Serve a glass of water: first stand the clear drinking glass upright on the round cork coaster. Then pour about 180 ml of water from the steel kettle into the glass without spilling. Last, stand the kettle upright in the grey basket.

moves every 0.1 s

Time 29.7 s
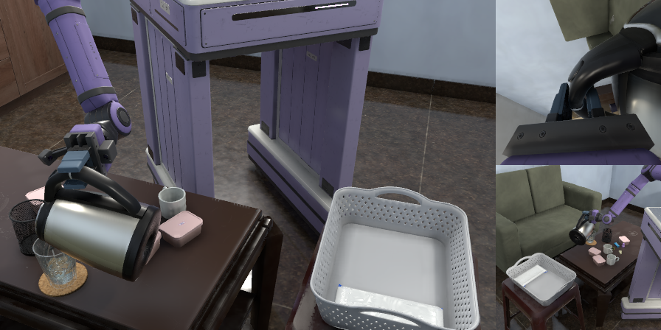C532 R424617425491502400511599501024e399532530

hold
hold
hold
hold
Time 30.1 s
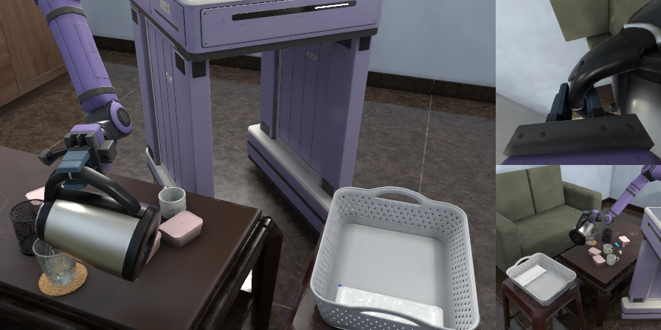C532 R424617425491502400511599501024e399532530

hold
R500496501
hold
hold
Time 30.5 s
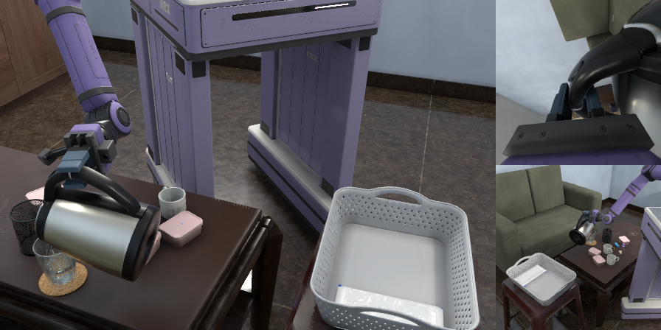C532 R423617425491502400511599501024e399532530

hold
R500497501500500497500
R502497501500500498500
R509501499500500505500
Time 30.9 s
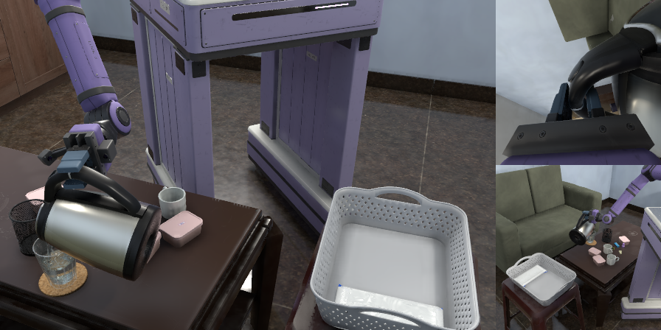C532 R424617425491502400512599501024e399531530

R518506497502499510500
R522509496502499512500
R521508497502500512500
R517506498502500509500
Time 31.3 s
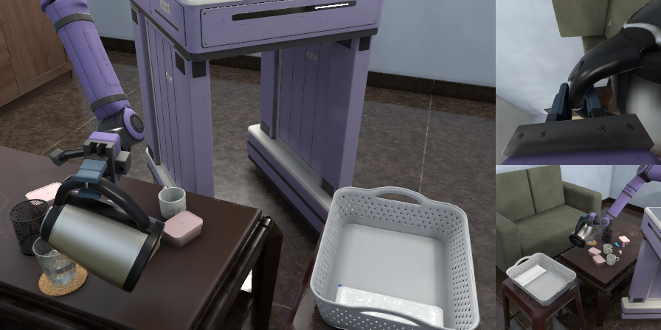C532 R431622423490504401491599505024e404533522

R512502499501500505500
R506499500500500502500
hold
R500497501500499500500
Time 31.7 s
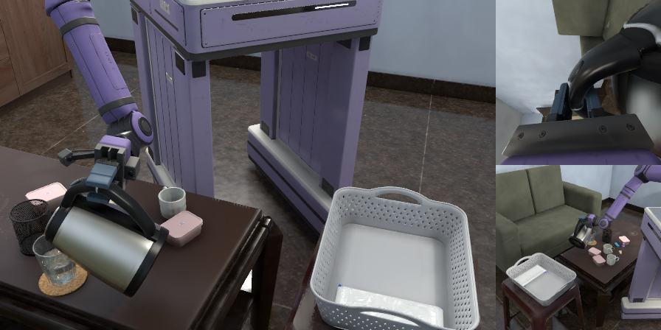C532 R434623423490505401486599506024e405534520

hold
R500497501500500500500
hold
hold
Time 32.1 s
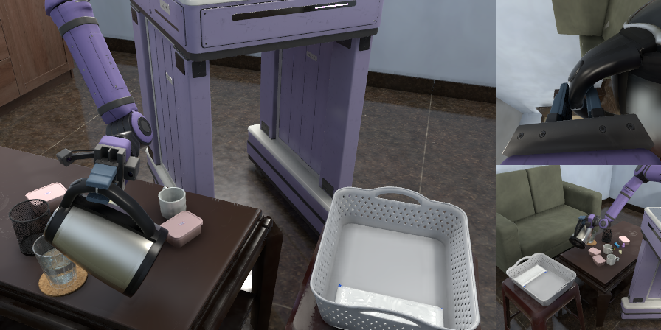C532 R434623423491505401485599507024e405534520

hold
hold
hold
hold
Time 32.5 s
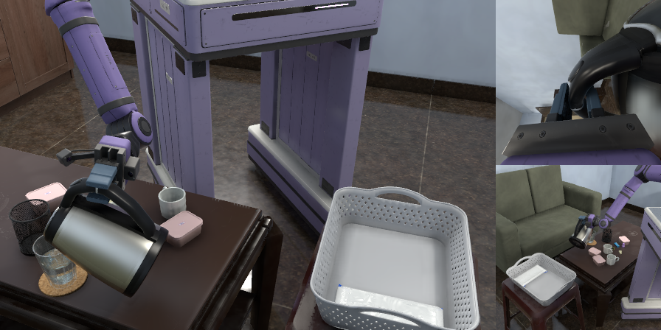C532 R434623423491505401485599506024e405534520

hold
hold
hold
hold
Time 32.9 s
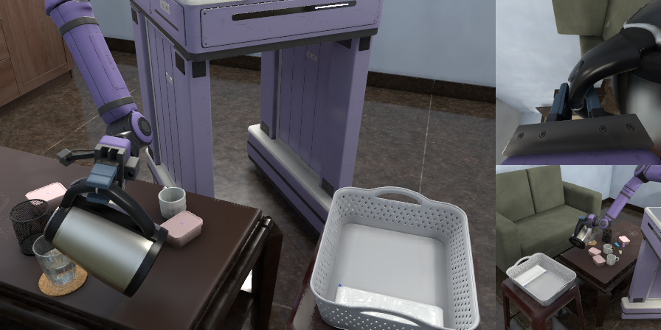C532 R434623423491505401485599506024e405534520

hold
hold
hold
hold
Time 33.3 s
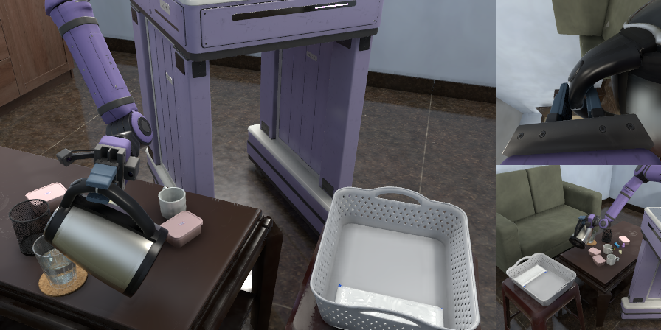C532 R434623423491505401485599506024e405534520

hold
hold
hold
hold
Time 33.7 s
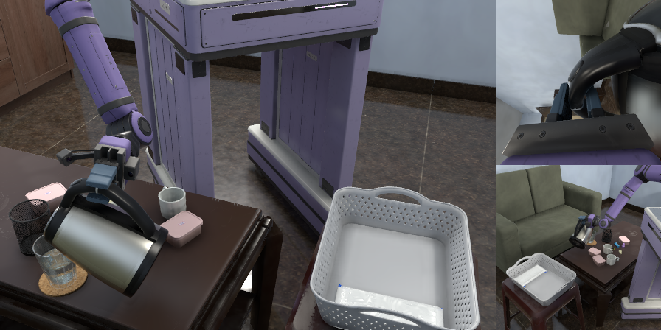C532 R434623423491505401485599506024e405534520

hold
hold
hold
hold
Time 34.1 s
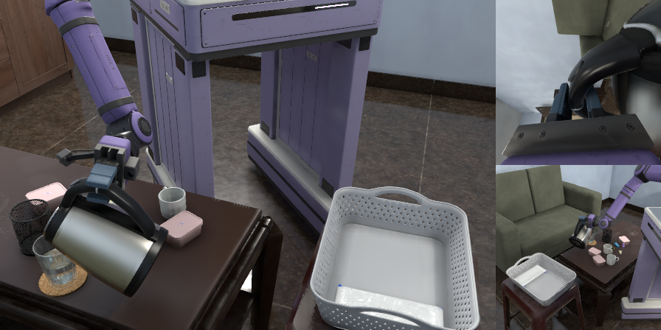C532 R434623423491505401485599506024e405534520

hold
hold
hold
hold
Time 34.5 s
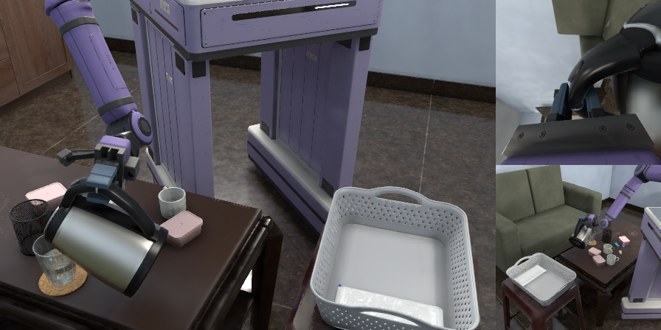C532 R434623423491505401485599506024e405534520

hold
hold
hold
hold
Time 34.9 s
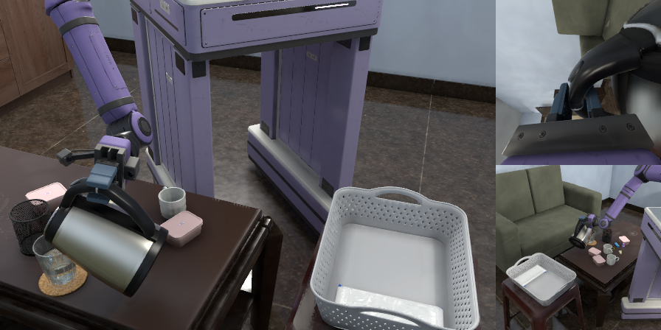C532 R434623423491505401485599506024e405534520

hold
hold
hold
hold
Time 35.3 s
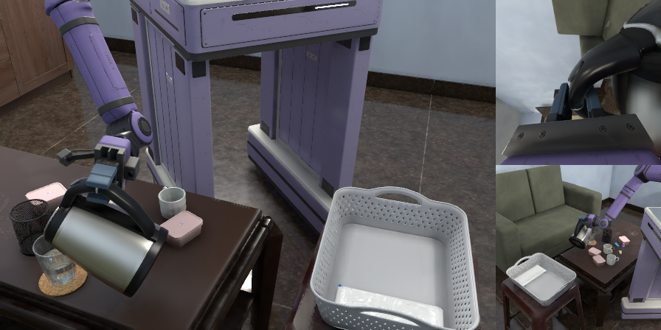C532 R434623423491505401485599506024e405534520

hold
hold
hold
hold
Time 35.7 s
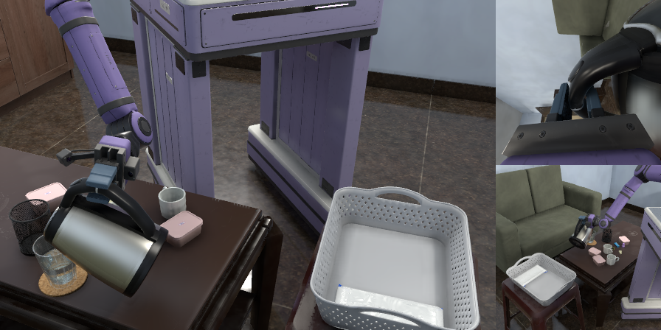C532 R434623423491505401485599506024e405534520

hold
hold
hold
hold
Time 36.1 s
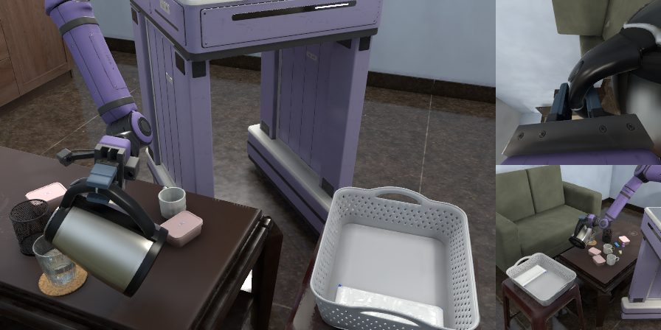C532 R434623423491505401485599506024e405534520

R496494502499500496500
R491492503498500493500
R487489504498500491500
R486488504498500490500
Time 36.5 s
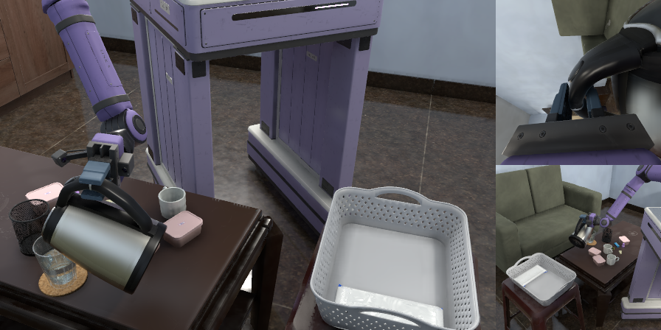C532 R432622423491504400492600505024e403533523

R484487504497501489500
R484488504497501489500
R487489504498500490500
R489491504498500492500
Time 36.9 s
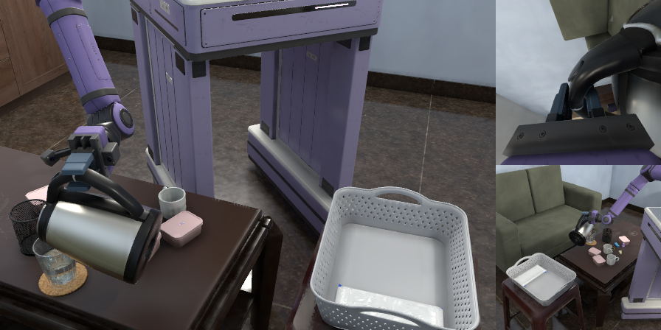C532 R425618425491502400508600502024e400532529

R492493503498500495500
R495495502499500496500
R498495501
R500496501499500497500
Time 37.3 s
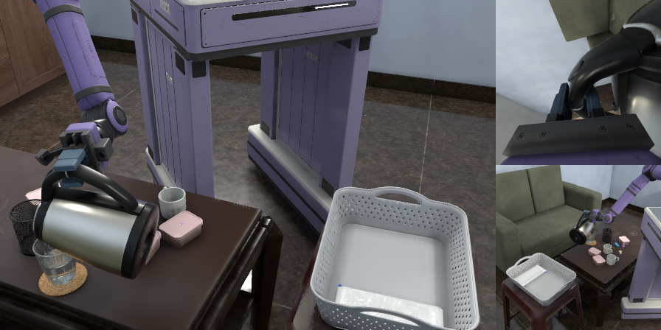C532 R422617425492502400514599500024e399531531

hold
hold
hold
hold
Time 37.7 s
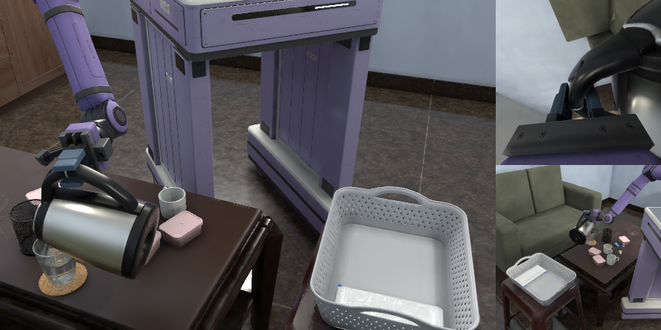C532 R422617425492501400515599500024e399531531

hold
R502497501500500499500
R510501499501500504500
R518505497502500509500
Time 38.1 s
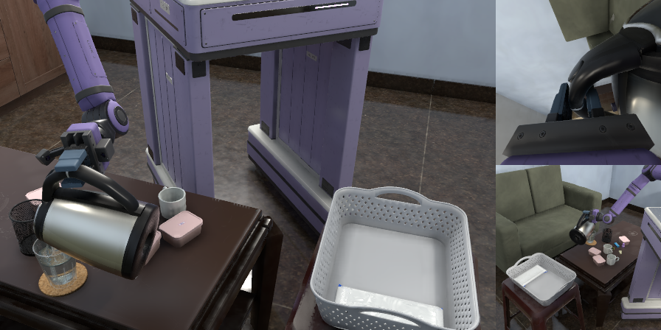C532 R423617425491502400511599501024e399531530

R522509496502500512500
R521509497502500512500
R517506498502500509500
R512502499501500505500
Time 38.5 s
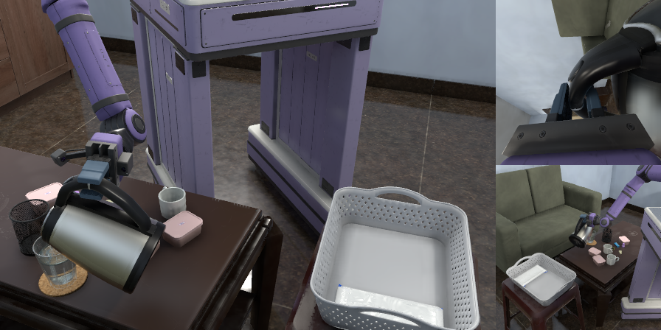C532 R431622423490504401492600505024e404533522

R506500500
hold
R500496501500500500500
hold
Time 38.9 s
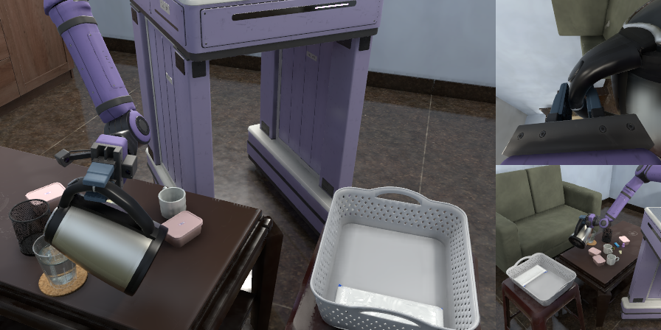C532 R433623423490505401489599506024e404534521

hold
hold
R500497501
hold
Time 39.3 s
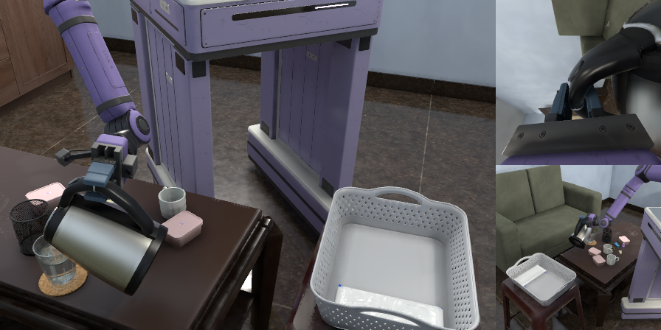C532 R433623423490505401488599506024e404533521

R499497501
hold
R500497501
hold
